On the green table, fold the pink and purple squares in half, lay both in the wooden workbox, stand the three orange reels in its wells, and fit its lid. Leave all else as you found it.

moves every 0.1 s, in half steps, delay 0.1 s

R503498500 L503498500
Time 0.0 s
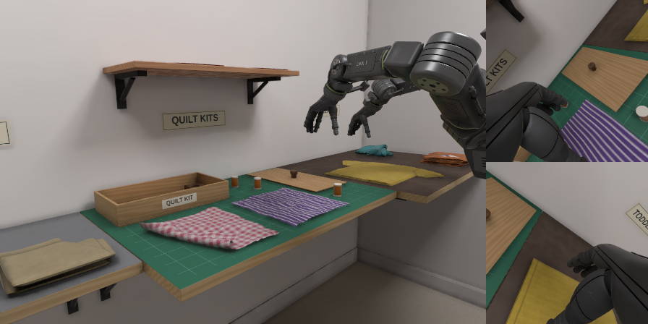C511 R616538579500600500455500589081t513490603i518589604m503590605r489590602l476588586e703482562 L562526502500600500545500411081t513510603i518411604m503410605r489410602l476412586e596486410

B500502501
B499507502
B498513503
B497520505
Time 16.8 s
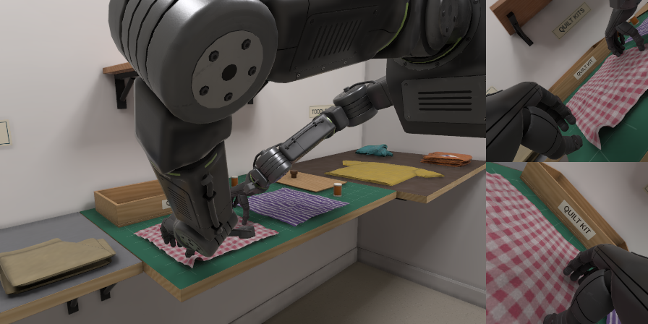C511 R493580465488599511426484565055t513506604i518573605m503573605r490574602l477575592e577506475 L471570399480588543537548420014t513474605i518447605m503448605r490447602l477445592e491488311

hold
hold
L497498508496498498500t500502500i500497500m500497500r500498500l500498500
L488496520493496496500t500508500i500492500m500492500r500492500l500492500
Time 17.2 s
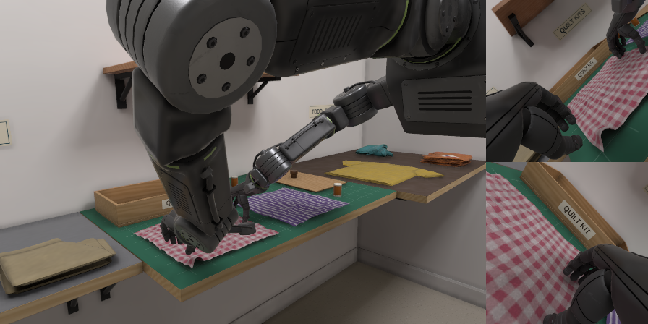C511 R493580465488599511426484565055t513506604i518573605m503573605r490574602l477575592e577506475 L471569400480588543537547420015t513475605i518447605m503447605r490446602l477445592e491488311

L478494538486494491500t500513500i500487500m500486500r500490500l500489500
L471490553478490488500t500517500i500484500m500485500r500487500l499484500
L466488566475490485500t500514500i500487500m500487500r500488500l500487500
L467488573473490484500r500490500
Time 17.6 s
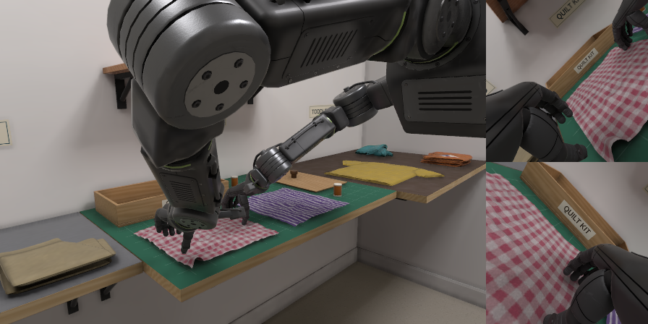C511 R493580465488599511426484565055t513506604i518573605m503573605r490574602l477575592e577506475 L465569408484594531545535418048t513491605i518430605m503431606r489432602l476427592e489492315

L465488576471490481500e462520570
L463488577468490481500
L462486576469490482500
L466488571471490484500
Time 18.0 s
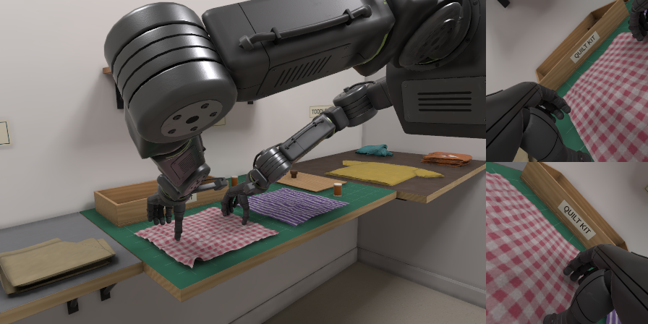C511 R493580465488599511426484565055t513505604i518573605m503573605r490574602l477575592e577506475 L458567421493599512553514416055t513495605i518427605m503427606r489427602l477425592e483496328

L473490556476492487500
L484490541483494491500
L492494521
hold
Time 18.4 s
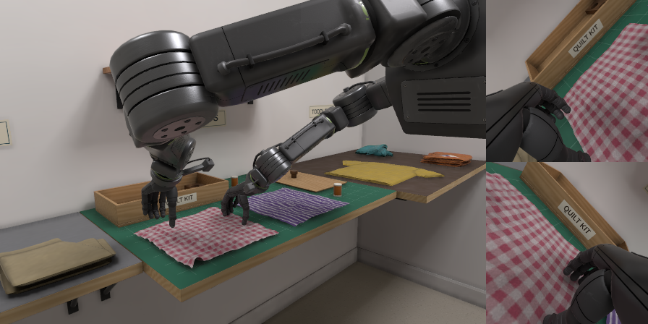C511 R493580465488599511426484565055t513505604i518573605m503573605r490574602l477575592e577506475 L454566429500600500557500418055t513495605i518427605m503427606r489427602l477425592e479497339

L501498501
hold
hold
R501500499497500497500 L503508500
R501498499494500494500 L503520500
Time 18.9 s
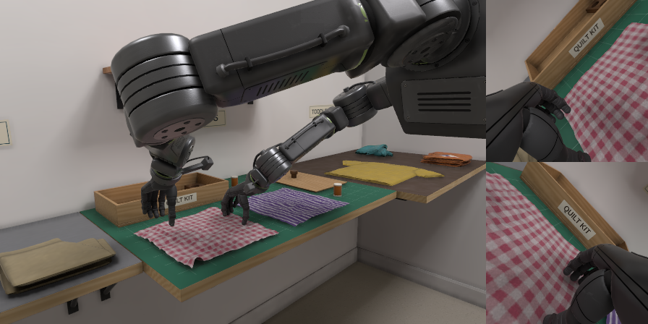C511 R493580465489599510426485565055t513505604i518573605m503573605r490574602l477575592e576506475 L454566430499600500557500418055t513495605i518427605m503427606r489427602l477425592e479498340

R501494501489500488500 L503540500
R503492503486500486500t500499500 L503554500501500501500
R503494506488498487500t499502500 L504558499
R504500504492498491500 L503550500
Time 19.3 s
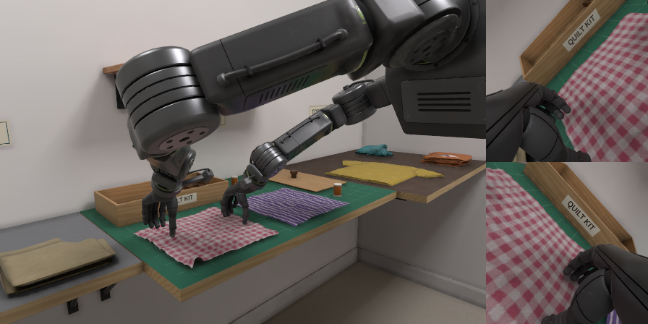C511 R493580465497600503425496566057t514503604i518573605m503573605r490574602l477575592e576505475 L454575430499600500557501418055t513495605i518427605m503427606r489427602l477425592e480502342

R504508504496500496500t499502500 L503538500
R504512502 L501526499
R503512500e504520490 L503516500
R503508500e506522492 L503508500
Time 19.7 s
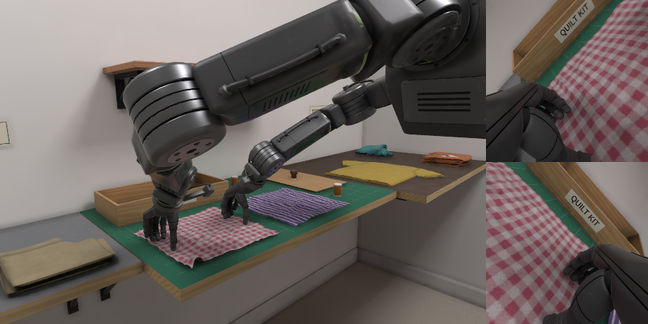C511 R493581465499600501425499566056t513505604i518573605m503573605r490574602l477575592e576506475 L454581430499600501557501418055t513495605i518427605m503427605r489427602l477425592e481505343

hold
Lt500499500
hold
hold
Rt500506500i500494500m500495500r500495500l500495500 Lt500495500i500505500m500505500r500505500l500504500
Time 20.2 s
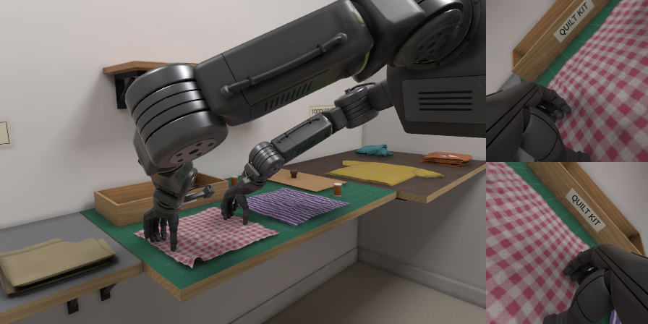C511 R493581465499600501425499566056t513505604i518573605m503573605r490574602l477575592e577507474 L454581430499600501557501418055t512495605i518427605m503427605r489427602l477425592e481505344

hold
Rr500495500l500495500 Lr500505500l500504500
Rt500506500i500495500m500495500r500495500l500495500 Li500505500m500505500r500505500l500504500
Ri500495500m500495500r500495500l500495500 Lt501495500i500505500m500505500r500505500l500504500
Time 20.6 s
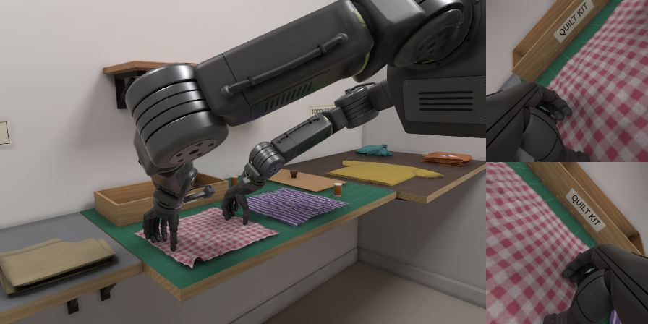C511 R493581465499600501425499566050t513506604i518567605m503570605r490567602l477568592e577508474 L454581430499600501557501418050t512494604i518433605m503430605r489433602l477431592e481505344

Rt500502500i500495500m500495500r500495500l500495500 Li500505500m500505500r500505500l500504500
Ri500495500m500495500r500495500l500495500 Lt501495500i500505500m500505500r500505500l500504500
Ri500496500m500495500r500495500l500495500 Lt501494500i500505500m500505500r500506500l500504500
Ri500496500m500495500r500495500l500495500 Li500506500m500506500r500506500l500504500
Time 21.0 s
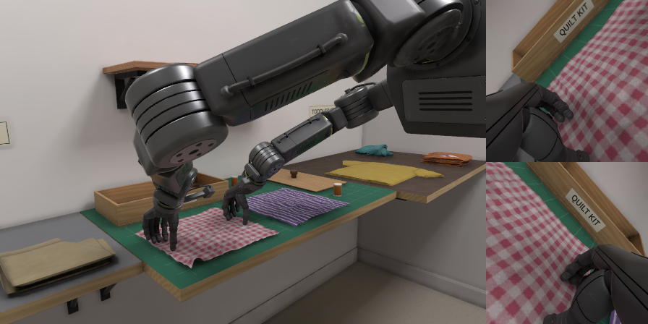C511 R493581465499600501425499566046t513505604i518561605m504566605r490561602l477562592e577508474 L454581430499600501557501418044t512492604i518438606m503433606r490439602l477436592e481505344

Ri500495500m500495500r500495500l500495500 L503504497500498500500t500494500i500506500r500506500l500504500
Rm500495500r500495500l500495500 Lt500494500i500507500m500506500r500506500l500504500
Ri500495500m500495500r500495500l500495500 Lt500494500m500506500r500506500l500504500
Ri500494500m500495500r500495500l500495500 Lt500494500i500503499m500506500r500506500l500505500
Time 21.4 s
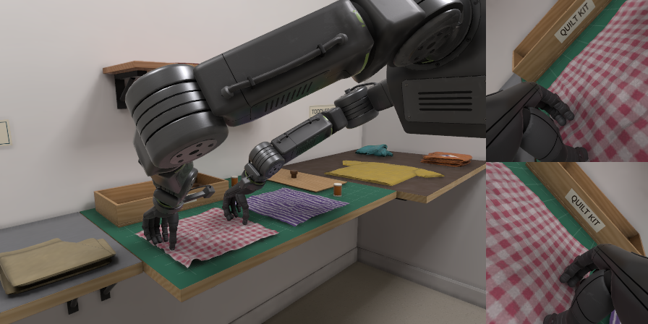C511 R493581465498600501425498566042t513506604i518559606m504561605r490555602l477556592e577508474 L454581430499600502558502418034t512487604i518440606m503440606r489447603l476441592e481505344

Ri500498500m500495500r500495500l500495500 Lt500494500m500506500r500506500l500505500
Rm500495500r500495500l500495500 Lt500494500m500506500r500506500l501506500
Ri500499499m500495500r500495500l500495500 Lt500494500m500506500r500506500l501506500
Rm500495500r500495500l500495500 Lt500494500m500506500r500506499l500506500
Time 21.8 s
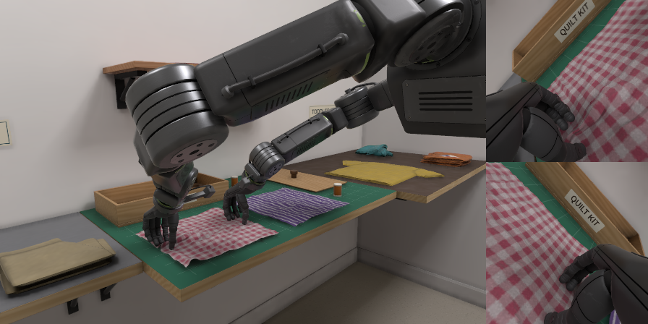C511 R493581465498600501425498566037t513508604i518559606m504555605r490549602l477549592e577508474 L454581430499600501558501418026t512483605i518443605m503447606r489454603l477448592e481505344

Rm500495500r500494500l500495500 Lt500493500m500506500r500506499l500506500
Ri500499500m500495500r500494500l500494500 Lt500497499m500506499r500506500l500506500
Rt500505500m500499500r500501500l500498500 Lt500497499m500507499l500506500
Rt501514499i500495499m500497499r500506500l501507500 Lm500506499l500506499
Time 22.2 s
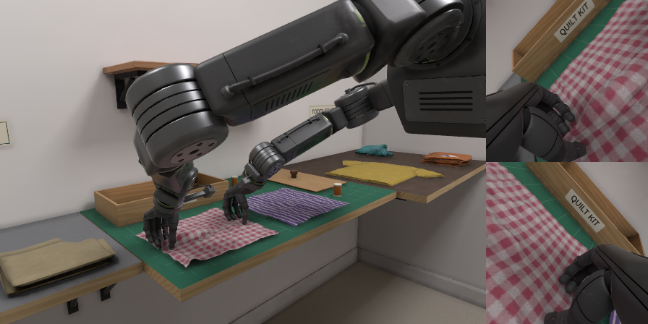C511 R493581465498600501425498566034t513508604i518557605m504552606r490543603l476543592e577508474 L454581430499600501558501418022t512483605i518443605m503455605r489461603l477455592e481505344

Rt501522497i500491498m500495498r500506500l501507500 Lm500505500l500505499
Rt502526495i499488497m500493498r500502500 Lm500505500
Rt502523495i499490497m500493498r500498500l500499500 Lt500495500m501500500r500495500l500499500
Rt501514496i500492498m500494499r500496500l500496500 Lt501487498i500505499m501502499r500494500l500495500
